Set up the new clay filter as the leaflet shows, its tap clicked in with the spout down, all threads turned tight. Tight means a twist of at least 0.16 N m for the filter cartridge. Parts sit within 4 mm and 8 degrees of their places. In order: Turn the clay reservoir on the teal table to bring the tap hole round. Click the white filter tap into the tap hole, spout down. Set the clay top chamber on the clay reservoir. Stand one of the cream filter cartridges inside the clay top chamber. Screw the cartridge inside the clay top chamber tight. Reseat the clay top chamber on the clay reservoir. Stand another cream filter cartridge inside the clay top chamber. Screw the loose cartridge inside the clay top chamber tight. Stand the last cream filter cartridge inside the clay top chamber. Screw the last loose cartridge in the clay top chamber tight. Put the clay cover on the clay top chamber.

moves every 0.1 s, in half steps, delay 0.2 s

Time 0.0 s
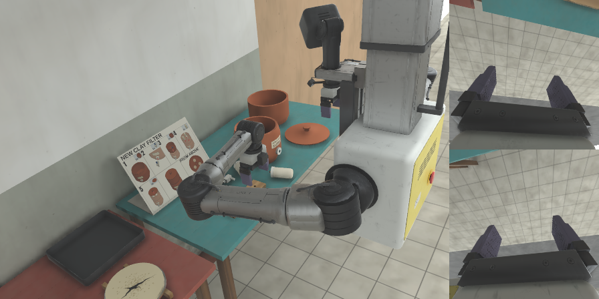C530 R587678607500600500561500579094e666651598 L502697536500600500562500579094e462658465

hold
B500497506
B500489521
B500480539
B499474551
B498474552
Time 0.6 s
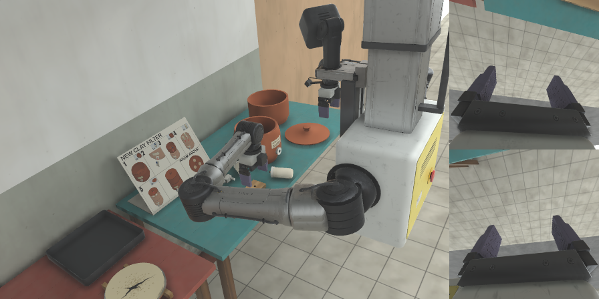C530 R581678610500600500557500582094e661651605 L501697533500600500557500582094e464658461

B498479542
B499488524
hold
hold
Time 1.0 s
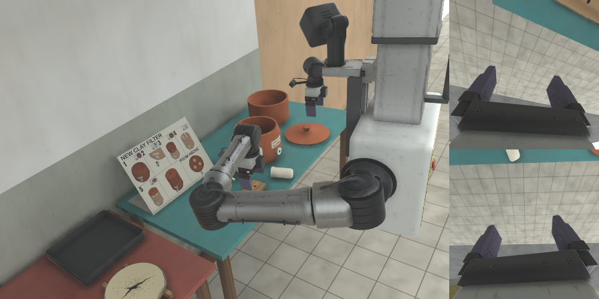C530 R570678615501600500547500588094e649652619 L499697530500600500547500588094e471658453

hold
hold
hold
hold
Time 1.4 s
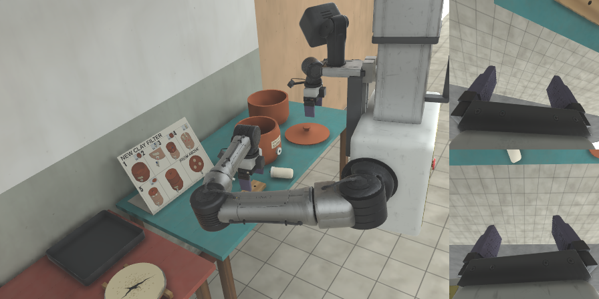C530 R570678614500600500547500588094e649651619 L499697529500600500547500588094e471658453

hold
R490510509498490499460 L494494487
R476522523496478499460 L488486470
R453542544493460497460e443562510 L473476441
R433554562489440496500e424550514 L465466418
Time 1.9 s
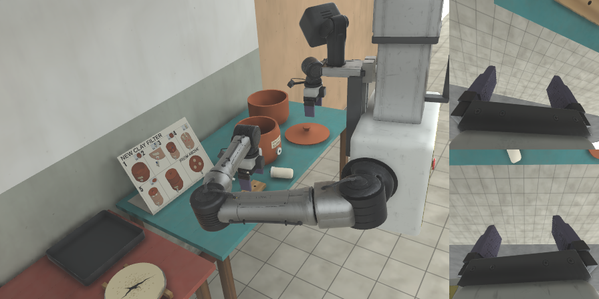C530 R569680616501600499543500590094e646656619 L499696528500600500547500588094e470657450

R418558574485424494460e406534516 L459460401
R414556581484414496464e398518515 L456458396
R412554584481412499500e389508511 L453460392
R413554587480416501500e383506505 L454462390501500503500
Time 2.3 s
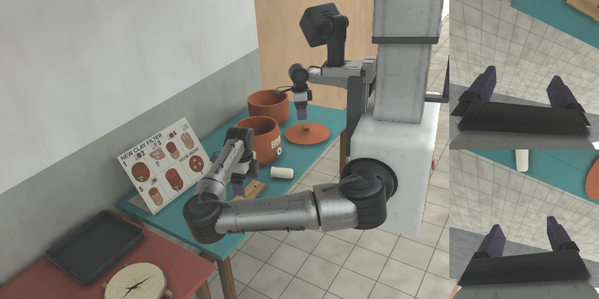C530 R557689627505600492507508599073e634663622 L493690513500600500547500588094e468655436

R414558585484432502500e379504497 L454462390505500510500
R419564583490448503500e378506488 L451464392510500519500
R428566577495470502500 L452466396513500528500
R438564568 L452466400517498534500
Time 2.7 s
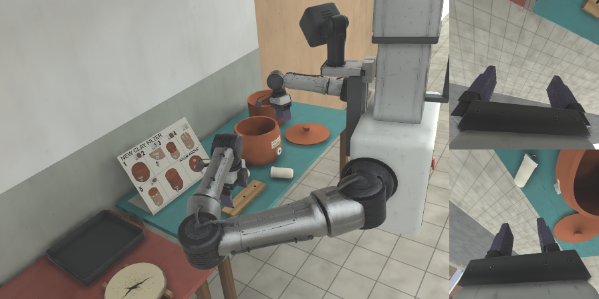C530 R540700644512598483453521586046e610665623 L483682491497600502547500588094e468650411

R452554552502498501500 L453466405520498538500
R469538537 L452468407520500538500
R486522520 L464476426516500532500
L476484450511500521500
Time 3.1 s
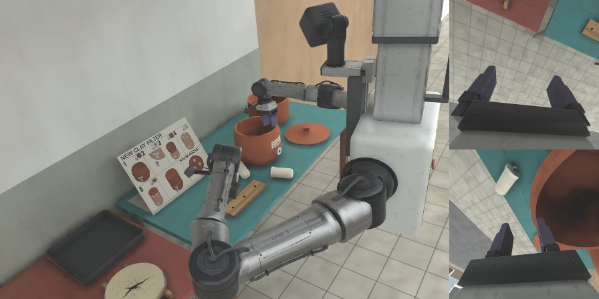C530 R526714659514597481441523577046e582666616 L472674468471594516547499588094e481647377

L487492478506500511500
R499498504 L496496494
R497500501500500500500
L500500500
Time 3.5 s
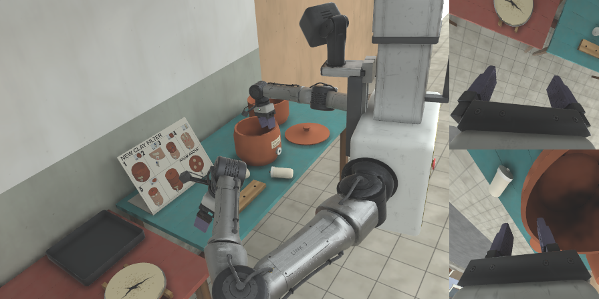C530 R525715661514597482441522578046e580666616 L467671459459588523547499588094e488646368

hold
R503510499
R503524497
R507546492
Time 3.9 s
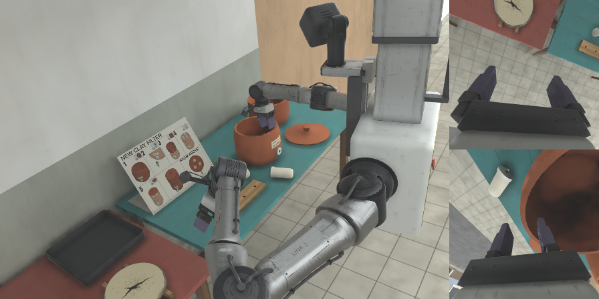C530 R525715661514597482441523578046e580666615 L467670459459588522547500588094e488646368

R509564486
R511568487
R509562488500500500460
R505544493500500500460
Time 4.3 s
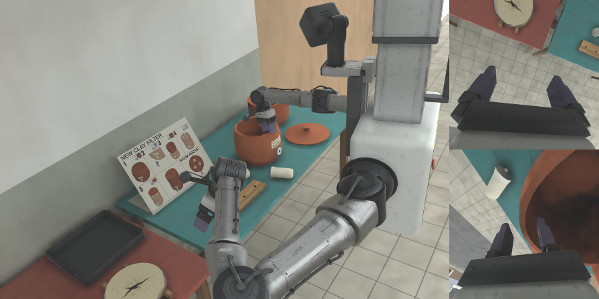C530 R526724659514597482441523578046e582670615 L467671459459588522547499588094e488646368

R504526495500500500460
R501510498500500500460
hold
R500500500
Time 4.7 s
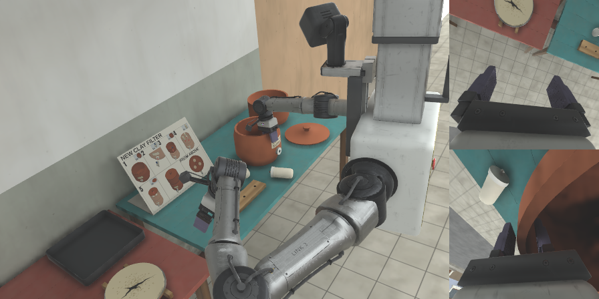C530 R527734657514597482441523578028e583675614 L467671459459588522547500588094e488646368

hold
hold
hold
hold
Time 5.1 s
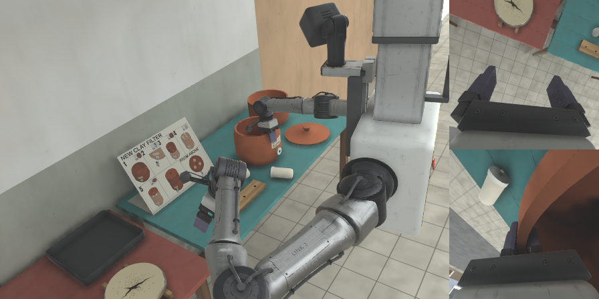C530 R527734657514597482442522578013e583675614 L467671459459588522547500588094e488646368

R509500505500492500500
R520500510500486500500
R540500519498474499500
R558498528498464499500
R570498535498458499500
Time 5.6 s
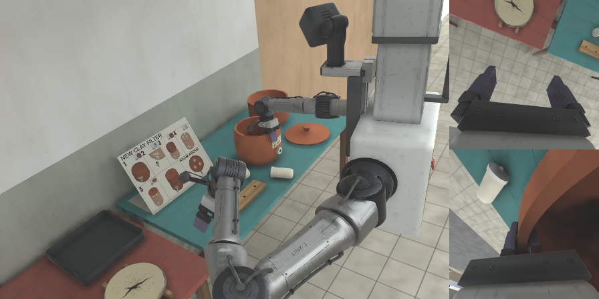C530 R529734658514598484438521576013e585675614 L467670458459588522547500588094e488646368

R573498539499458497500
R570498540497462497500
R566498540500466496500
R557498535500474496500
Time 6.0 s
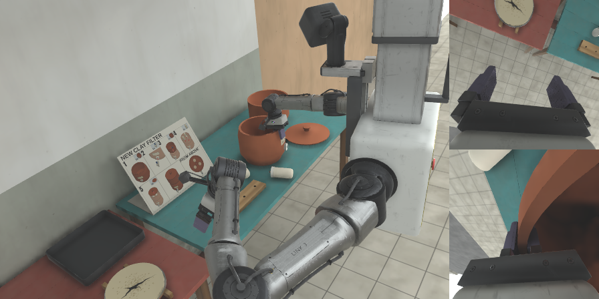C530 R541734664517598488418521554013e593675617 L467670458459588522547500588094e488646368

R545498528500484494500
R531498518502496494500
R521498512502502494500
hold
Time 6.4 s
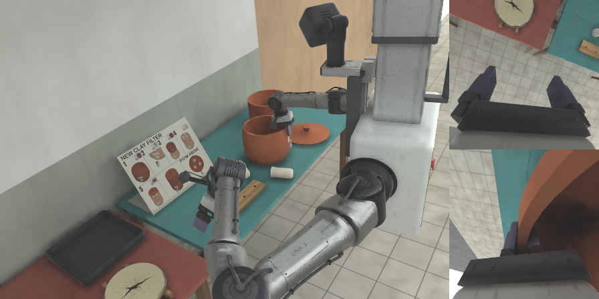C530 R548734669519598491409521536013e599674619 L467670458459588522547500588094e488646368

hold
R514498508502506494512
hold
hold
hold
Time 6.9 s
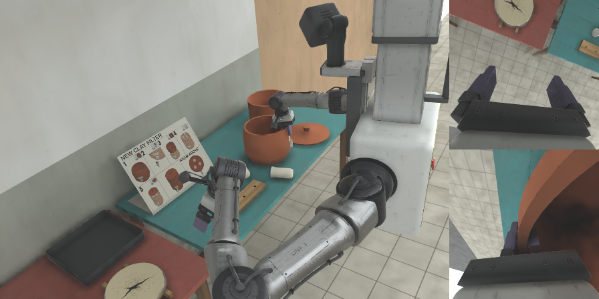C530 R549734669519598491409521535013e599674619 L467670458459588522547500588094e488646368

hold
hold
R500498500500502500521 L500498500
R497488501 L502488501
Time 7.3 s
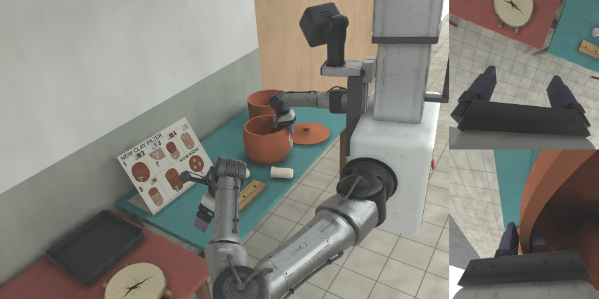C530 R550734670521598492410522538025e599673619 L467670459459588522547500588094e488646368

R493472502 L500472500
R488448504e496472509 L500446500
R485424505500500500533 L500422500
R487406506 L499410502e487466517
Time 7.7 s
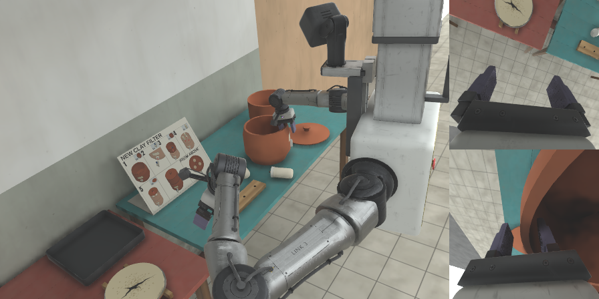C530 R550730671520598491410522538046e599672619 L467667459459588522547500588094e488646369

R490404503 L499414502e488462521
R497422503 L498434499
R499448502 L500458500
R502474501 L500480500
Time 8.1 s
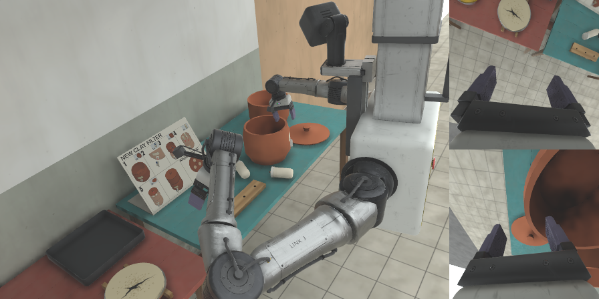C530 R547712671520598492410522538077e599664622 L467649459459588522547500588094e485639372

hold
hold
R500500500
B500500501
B500500508
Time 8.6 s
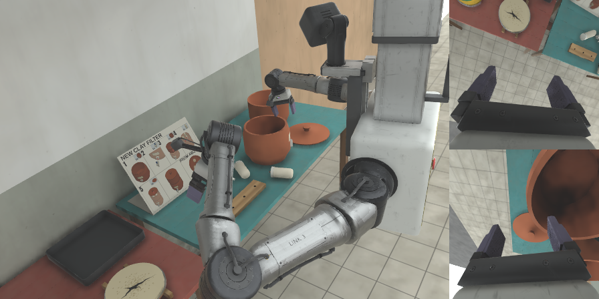C530 R547707672520598491410522538079e600662622 L467645459459588522547500588094e485637373

B500500522
B500500539
B500500554
B500500565
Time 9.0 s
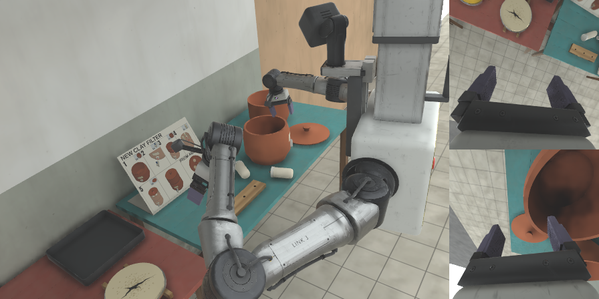C530 R540706670521598492409522535079e591662622 L468646454458588521543499590094e490637367

B500500572
B500500575
B500500572
B500500566
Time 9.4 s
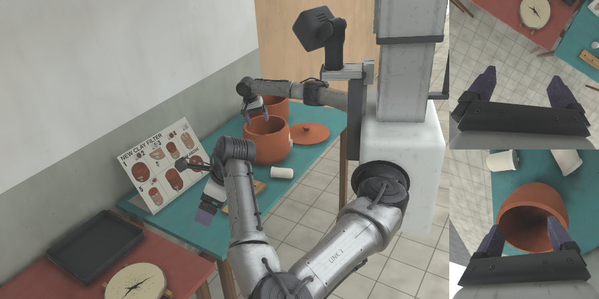C530 R509706658522598495404522519079e570662620 L473645433455588514528499596094e507637353

B500500555
B500500542
B500500526
hold
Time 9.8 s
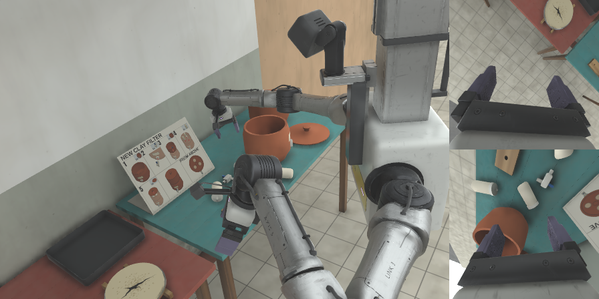C530 R473707636522597500403522499079e539662610 L484645408453588504508499600094e536637336

hold
hold
hold
hold
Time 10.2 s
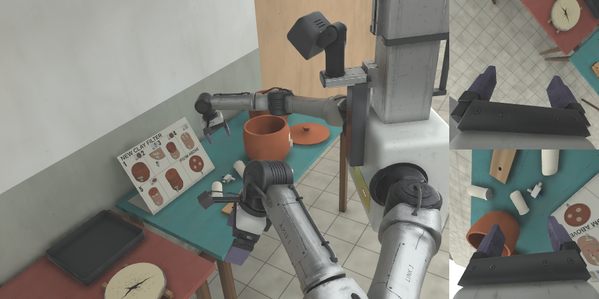C530 R468707632522597501403522496079e536662609 L486645405453588503505499600094e538637335

R500502500 L500502500
R500514500e500514500 L500514500e500514500
R500530500e500530500 L500530500e500530500
R501542499e500542500 L500542500e500542500
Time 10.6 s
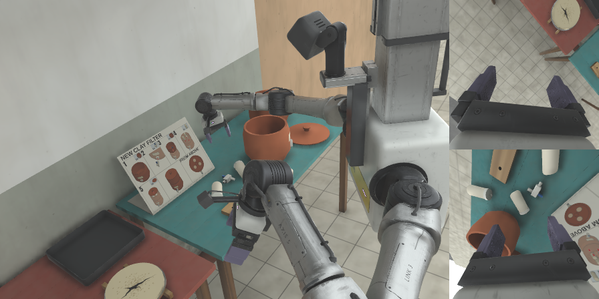C530 R468707632522598501403522497079e537662609 L486646405453588503505500600094e538637335

R500538500e500540500 L500538500e500540500
R500528500e500530500 L500528500e501532501
L500512500
hold
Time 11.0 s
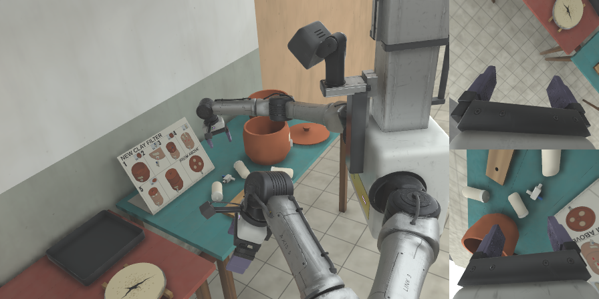C530 R468714632522598501403522496079e537669609 L486653405453588503505500600094e538644335

hold
hold
R500518503499510504500
R503540506498522510500
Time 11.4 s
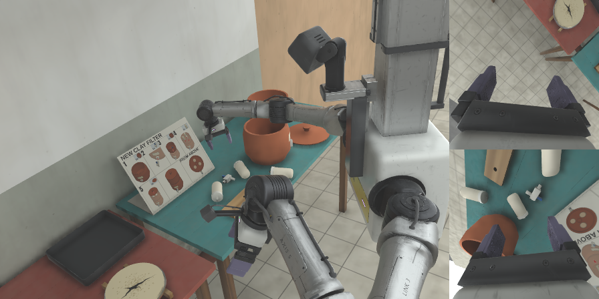C530 R468715632522598501403522497079e537670609 L486654405453588503505500600094e538646335

R507576510497542520500
R508604514494558525500
R510620516488566528500
R508616514487566527500
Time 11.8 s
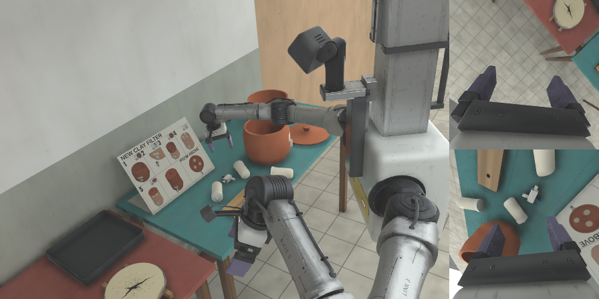C530 R469726633512599496402513517079e542677611 L486654405453588503505499600094e538646335

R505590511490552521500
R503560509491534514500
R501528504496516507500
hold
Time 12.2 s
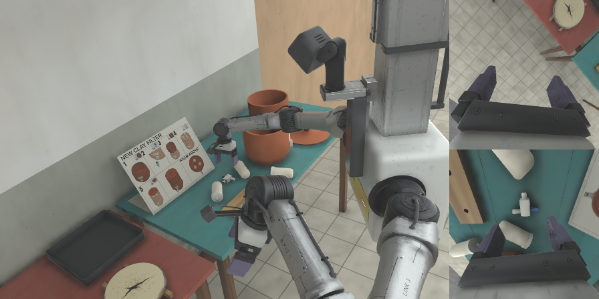C530 R471747636492599487416501554079e548686612 L486655405453588503505500600094e538646335

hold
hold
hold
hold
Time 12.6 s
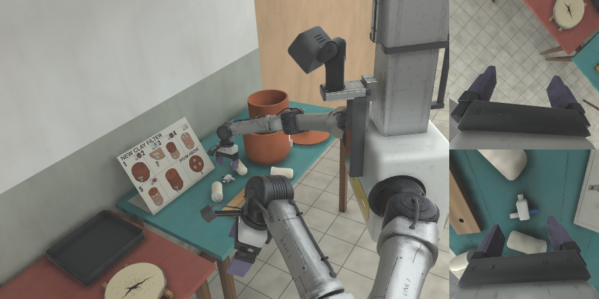C530 R471749637490598486418500558079e549686612 L486654405453588503505500600094e538646335

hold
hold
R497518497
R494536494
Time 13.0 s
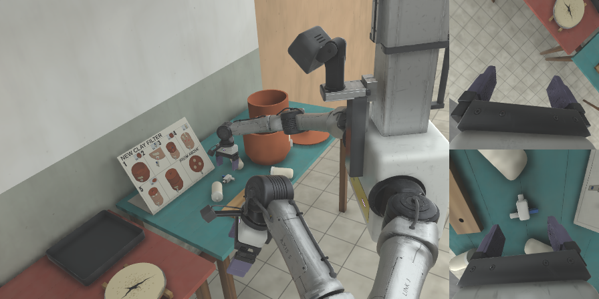C530 R471749637490599486418500558079e549686612 L486654405453588503505500600094e538646335

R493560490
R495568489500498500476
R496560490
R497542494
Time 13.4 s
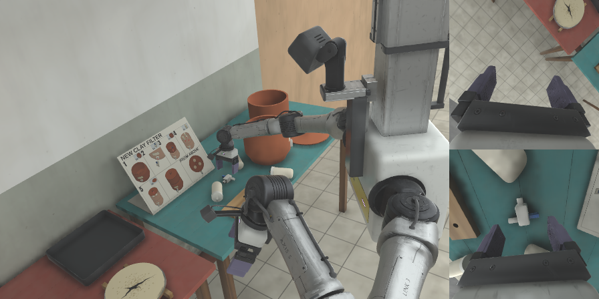C530 R470756636490598486418500558079e546689609 L486655405453588503505500600094e538646335

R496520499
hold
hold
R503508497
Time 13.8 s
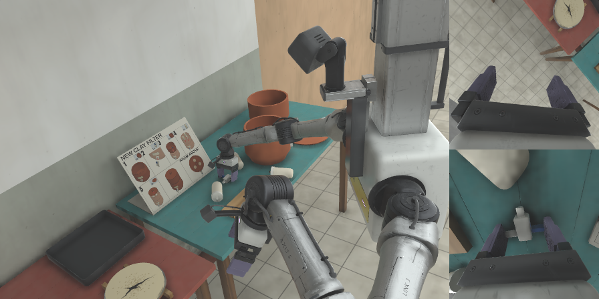C530 R469764634490598486418500557067e542693604 L486654405453588503505499600094e538646335

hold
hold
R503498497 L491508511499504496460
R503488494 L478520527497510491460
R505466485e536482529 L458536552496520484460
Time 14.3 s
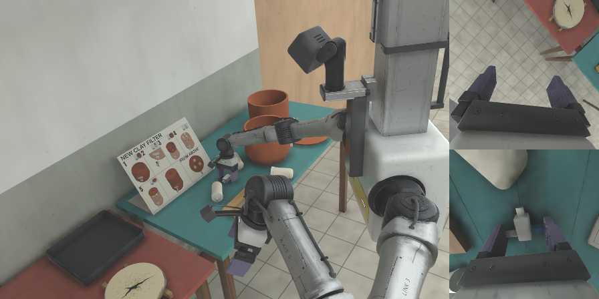C530 R469764634490598486418500557067e542693604 L485655406454589503506500600094e537646336

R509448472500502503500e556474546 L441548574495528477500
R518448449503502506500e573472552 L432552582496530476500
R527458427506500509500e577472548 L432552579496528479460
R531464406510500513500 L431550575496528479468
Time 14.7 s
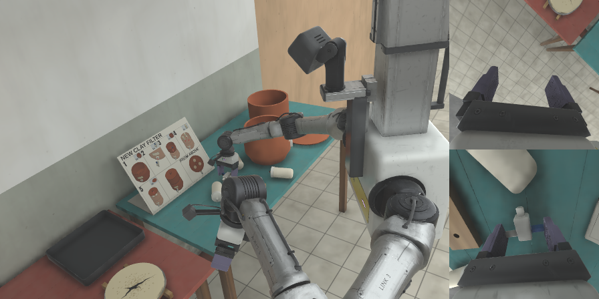C530 R471756629488598488418497558067e552689612 L474664419468595507523501597078e522649346

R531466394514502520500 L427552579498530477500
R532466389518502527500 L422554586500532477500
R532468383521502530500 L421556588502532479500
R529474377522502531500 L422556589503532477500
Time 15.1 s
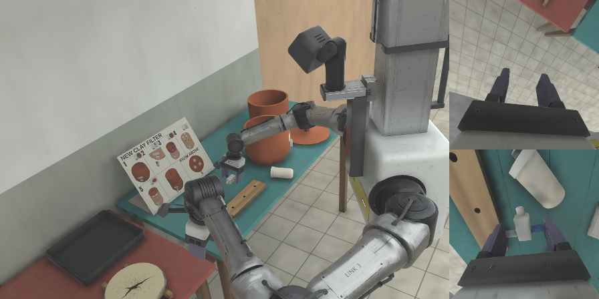C530 R476750611478597496420484558067e563684618 L462673433484598510540498591046e510651359

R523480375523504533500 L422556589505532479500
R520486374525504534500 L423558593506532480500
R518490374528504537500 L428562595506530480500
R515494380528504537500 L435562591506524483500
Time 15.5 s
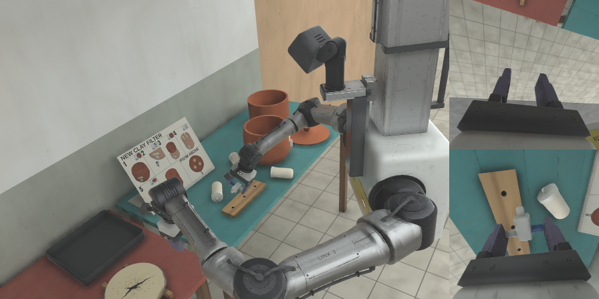C530 R482745586456589513428457554067e570683621 L446685452503599514559488580046e497656381

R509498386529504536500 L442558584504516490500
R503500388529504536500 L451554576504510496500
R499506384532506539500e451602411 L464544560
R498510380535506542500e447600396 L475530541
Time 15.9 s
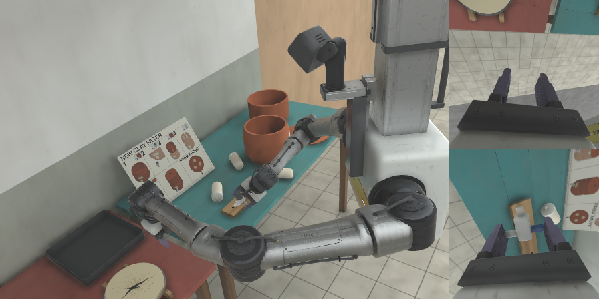C530 R484744561437571531444430544067e565698613 L433697471516597516569477569046e491660411

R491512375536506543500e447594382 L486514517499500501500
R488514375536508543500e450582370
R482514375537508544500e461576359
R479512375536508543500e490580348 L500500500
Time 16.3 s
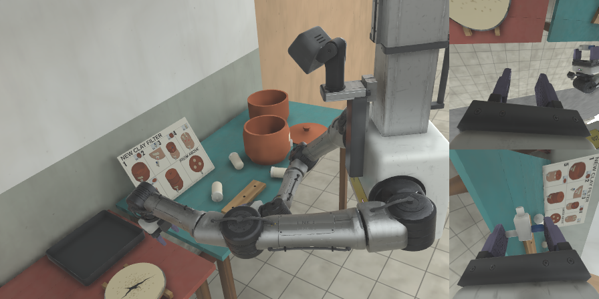C530 R483746537422540548469409526067e554719592 L429703478517597516570477568046e491661428

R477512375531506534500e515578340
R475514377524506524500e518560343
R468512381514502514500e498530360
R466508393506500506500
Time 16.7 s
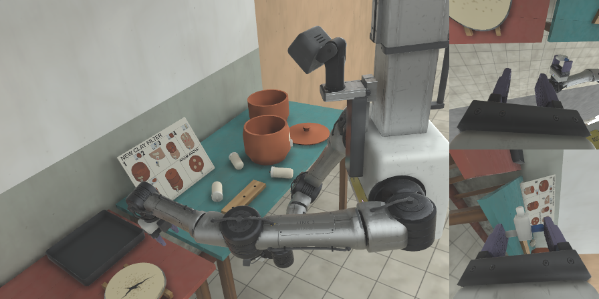C530 R479749511419506558496400504067e551735561 L429703478516597516570477568046e491661428

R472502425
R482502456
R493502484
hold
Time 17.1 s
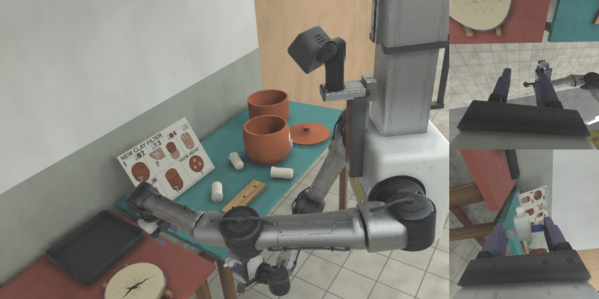C530 R473751491419499559501400500067e549738536 L428703477516597516570477568046e491661428

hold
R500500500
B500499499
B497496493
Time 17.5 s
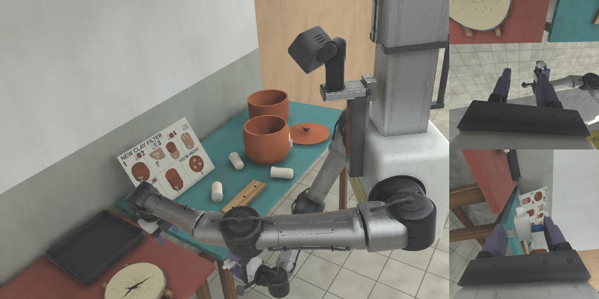C530 R472751490419500559500400500067e548738534 L429703478516597516570477568046e491661428

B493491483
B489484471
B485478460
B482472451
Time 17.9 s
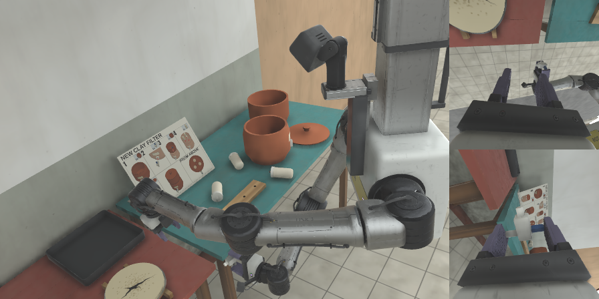C530 R476751498422500562500400500067e553738539 L431703487517597515573477565046e492661436

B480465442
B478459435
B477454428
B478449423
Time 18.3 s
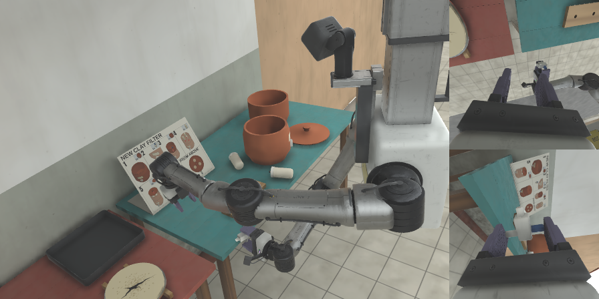C530 R487751525431500572500400500067e567738553 L442703521519597513581477554046e494661457

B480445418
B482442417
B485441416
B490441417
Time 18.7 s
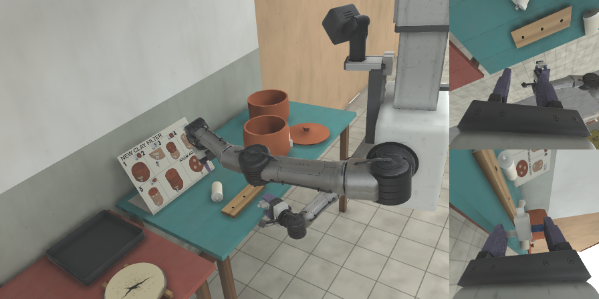C530 R513751570449500586500400500067e596738577 L468703576521597508591477535046e505661500

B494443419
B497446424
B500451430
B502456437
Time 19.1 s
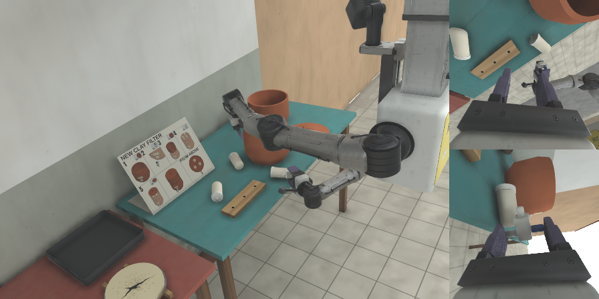C530 R546751614470500595500400500067e629738601 L504703630523597503597477513046e522661547

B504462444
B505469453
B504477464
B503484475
